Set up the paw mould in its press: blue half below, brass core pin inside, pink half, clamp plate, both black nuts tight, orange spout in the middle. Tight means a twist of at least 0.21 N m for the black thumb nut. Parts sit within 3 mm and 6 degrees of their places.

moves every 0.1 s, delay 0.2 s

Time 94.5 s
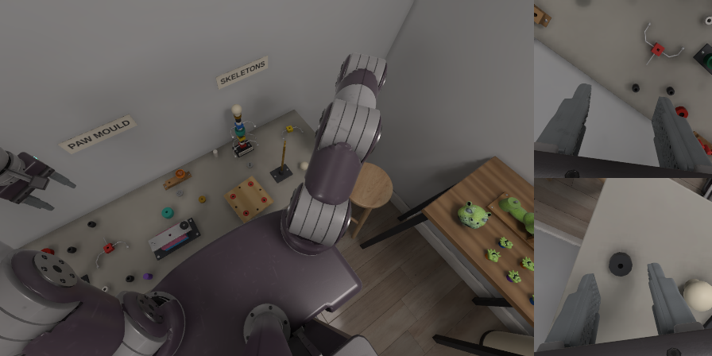C564 R563708384500600499463499407046e551590351 L370639305500600500451500413058e411544265

hold
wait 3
R499499498 L499500498
R498499498 L498500497
hold
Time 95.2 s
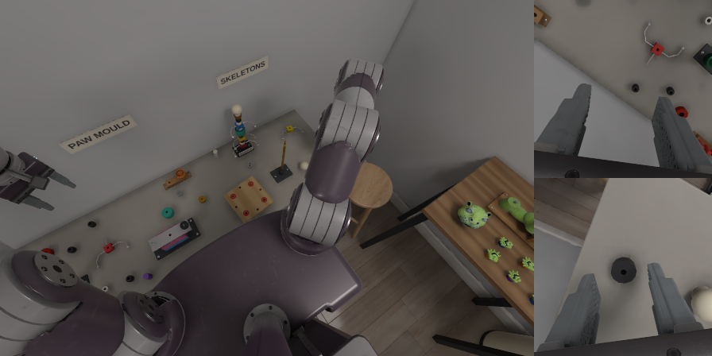C564 R563710384500600499463500407046e551592351 L370639305500600500451500413058e411544265

hold
hold
R499504499500499500500
R498510500500498500500
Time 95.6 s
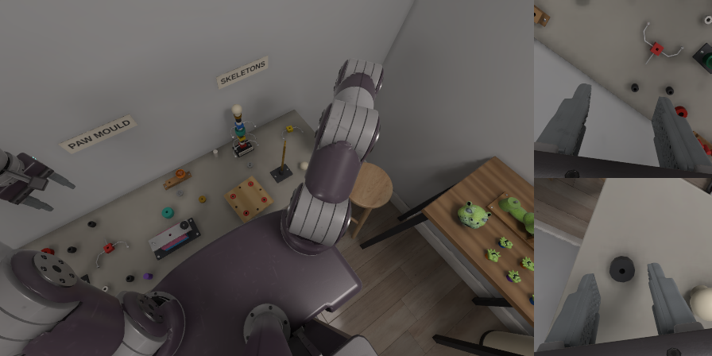C564 R563710384501600500463500407046e551592351 L369640305500600500451500413058e411544265

R497518502501498500500
R497524503501498500500
R498521501
R499513499
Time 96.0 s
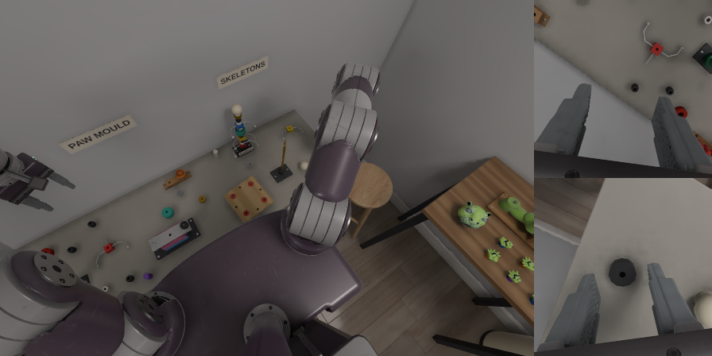C564 R562716385500600500466500406046e551599353 L369640305500600500451500413058e411544265

R500506498
R500501499
hold
R500499499500500500460
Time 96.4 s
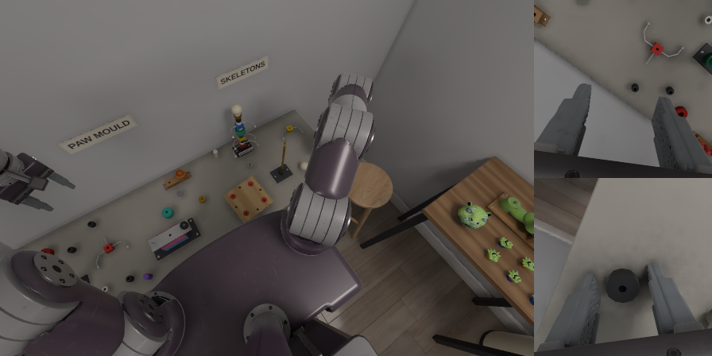C564 R561722385500600500467500406046e551603353 L369640305500600500451500413058e411544265

R500499499500500500460
R500498499500500500460
R500498499500500500490
R500499499500500500490
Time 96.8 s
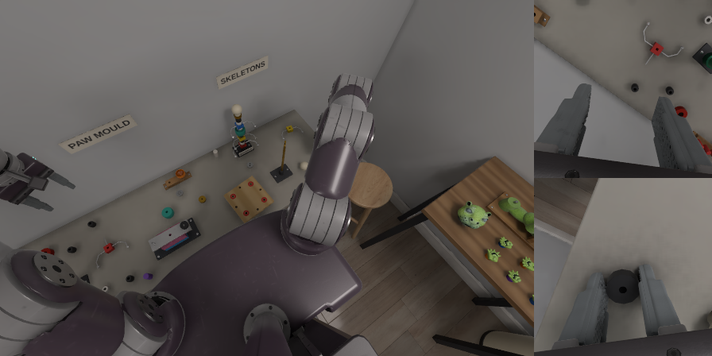C564 R561722385500600500466500406028e551603353 L369640305500600500451500413058e411544265

R500499499500500500490
hold
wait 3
R499494498
R499487499
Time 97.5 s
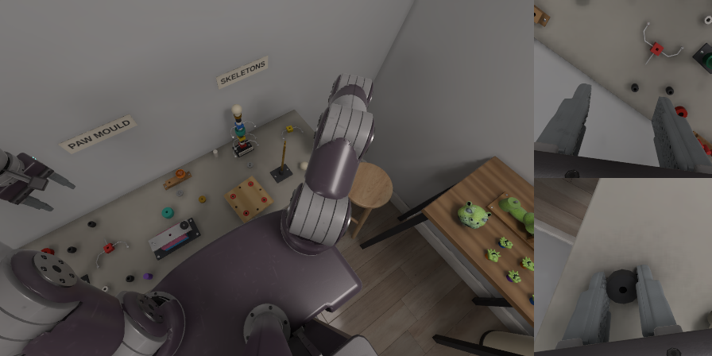C564 R561722385500600500467500406028e551603353 L369640305500600500451500413058e411544265

R500476499
R499466498
R496456493500498500500
R490452487500495501500
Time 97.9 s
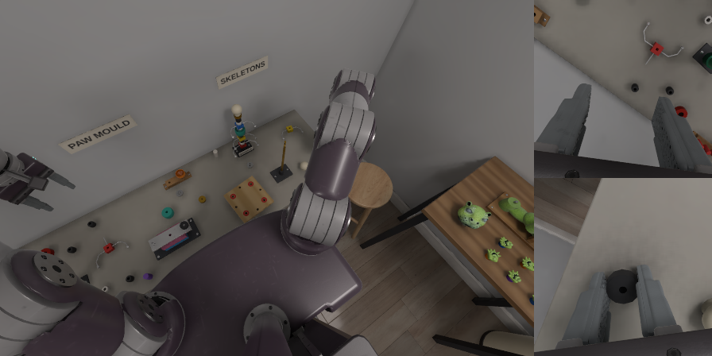C564 R561714385501600500466500406028e550594352 L369640305500600500451500413058e411544265

R482457477499490501500
R475462469499486500500
R471467464499485500500
R470468462499484501500
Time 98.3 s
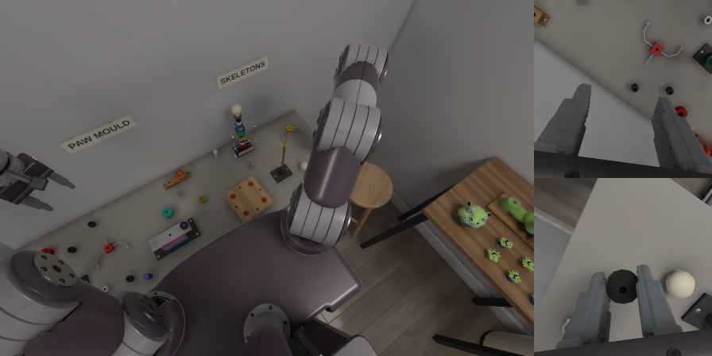C564 R556696378500600501477501403028e545574345 L369640305500600500451500413058e411544265

R470470463499483501500
R468471462499483500500 L500499499
R467473463499483500500
R464476464499482501500
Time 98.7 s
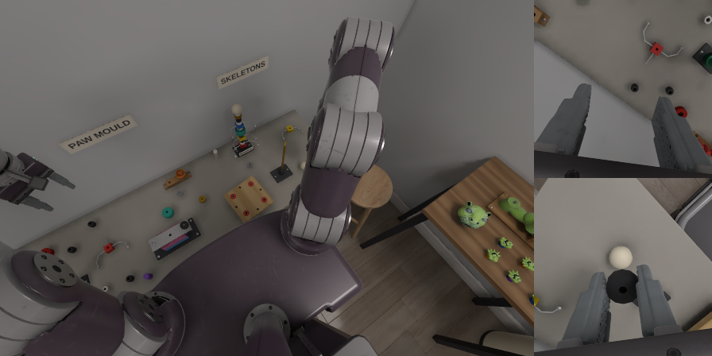C564 R543682363501600501501501400028e536558334 L369640305500600500451500413058e411544265

R461480465499481501500
R459484465499480501500
R458489467499480501500
R456493469499480501500
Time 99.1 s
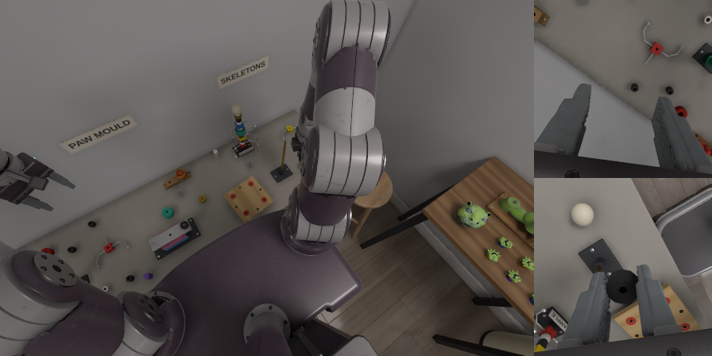C564 R527672348501600501528501404028e526548322 L369640305500600500451500413058e411544266

R455498472499481501500
R454501473499481501500
R452504474499481501500
R451507475499480502500
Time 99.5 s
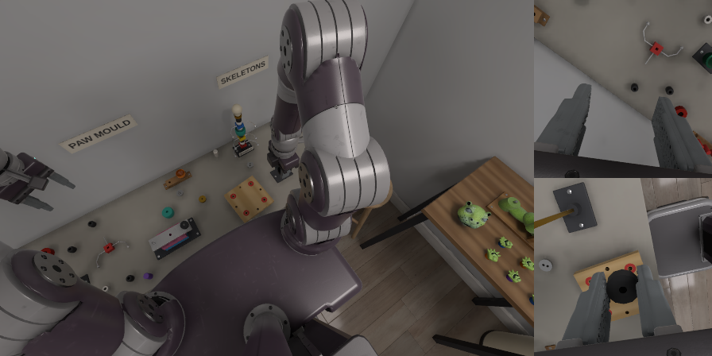C564 R509670335501600501554500416028e513546315 L369640305500600500451500413058e411544266

R451509476499480502500
R452509477499481501500
R452509476499481501500
R452508476499481502500
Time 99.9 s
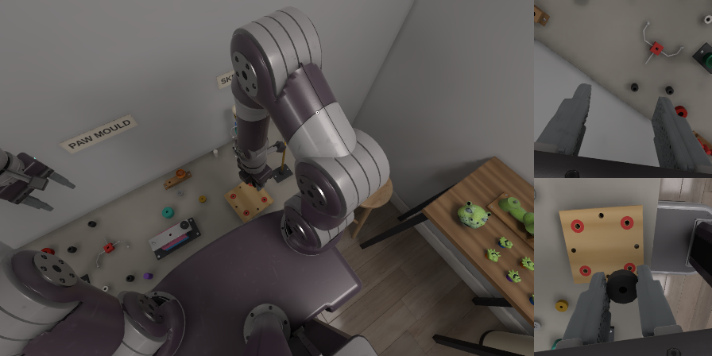C564 R488673325501600501576500435028e499549311 L369640305500600500451500413058e411544266

R451508476499480502500
R452509476499480501500
R452509477500481501500
R452508477500481501500
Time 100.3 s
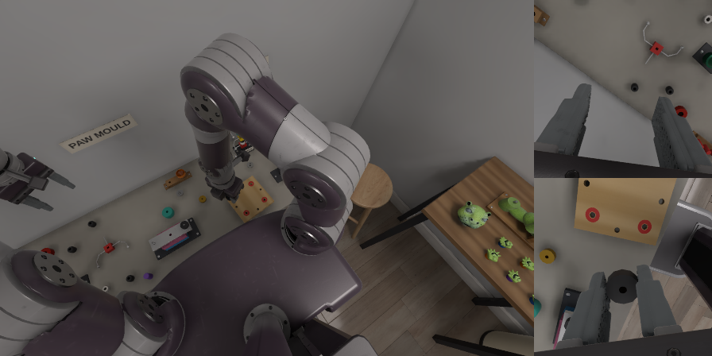C564 R468677315501600500592499460028e485554304 L369640305500600500451500413058e411544266

R452508476499480501500
R452509477499480501500
R452509477499481501500
R453508477499481501500
